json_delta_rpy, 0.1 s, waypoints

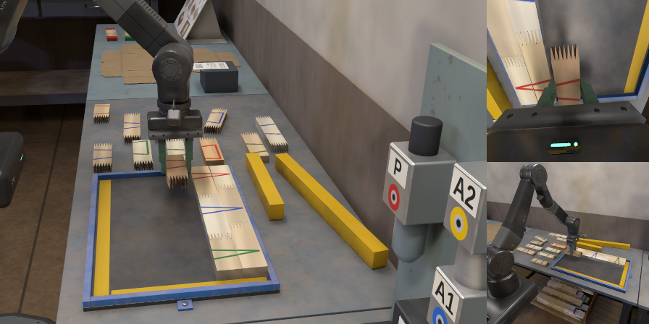R 528 -167 62, 0 0 -100, -100 -1 0, 42. Base. Camera 447 -1388 619, 17 90 -41, 98 -17 2

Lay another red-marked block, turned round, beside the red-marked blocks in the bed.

{"arm": {"position": {"x": 0.0, "y": 0.1, "z": -25.0}, "rotation": {"roll": -0.2, "pitch": 0.0, "yaw": 0.3}, "grip": 0.29}, "base": {"forward": 0.0, "left": 0.6, "turn_left": 0.0}}
